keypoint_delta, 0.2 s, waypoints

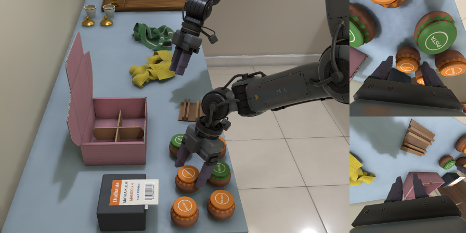R 13 615 1001, -32 87 -37, 49 -18 -85, 30. L 48 698 623, -30 93 -23, 60 0 -80, 76. Base. Camera 754, 1 63 77, 100 -1 0

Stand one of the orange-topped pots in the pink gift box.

R500500500 L500500500485500520516501479 B500500500
